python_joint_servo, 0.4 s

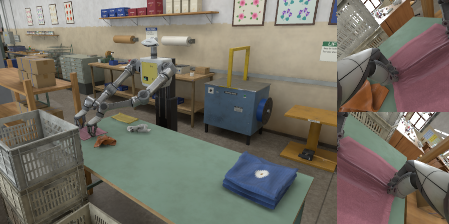R joints 53 15 -45 54 18 -58 50, 836 -124 819, 3 0 -100, 100 -7 3, 1, tips 16 37 135, 24 54 136, 7 55 136, -11 51 131. L joints 57 9 -43 44 22 -52 40, 850 77 819, 2 0 -100, -100 7 -2, 0, tips 16 -38 135, 25 -54 136, 8 -55 136, -11 -52 132. Torso joints 750. Base. Camera 1750 1651 1600, -71 -62 -33, -65 76 -1
right.servo_j([0.923, 0.266, -0.785, 0.944, 0.320, -1.017, 0.874])
right.gripper.move(0.001)
right.move_thumb(0.016, 0.037, 0.135)
right.move_index(0.024, 0.054, 0.136)
right.move_middle(0.007, 0.055, 0.136)
right.move_ring(-0.011, 0.051, 0.131)
left.servo_j([1.001, 0.161, -0.752, 0.762, 0.384, -0.915, 0.690])
left.gripper.move(0.000)
left.move_thumb(0.016, -0.038, 0.135)
left.move_index(0.025, -0.054, 0.136)
left.move_middle(0.008, -0.055, 0.136)
left.move_ring(-0.011, -0.052, 0.132)
torso.move(0.750)
base.move(0.000, 0.000, 0.000)

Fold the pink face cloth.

right.servo_j([0.931, 0.281, -0.770, 0.983, 0.344, -1.068, 0.856])
right.gripper.move(0.000)
right.move_thumb(0.021, 0.073, 0.119)
right.move_index(0.020, 0.035, 0.127)
right.move_middle(0.005, 0.044, 0.130)
left.servo_j([1.000, 0.177, -0.739, 0.813, 0.390, -0.965, 0.686])
left.move_thumb(0.021, -0.074, 0.119)
left.move_index(0.020, -0.035, 0.127)
left.move_middle(0.006, -0.044, 0.130)
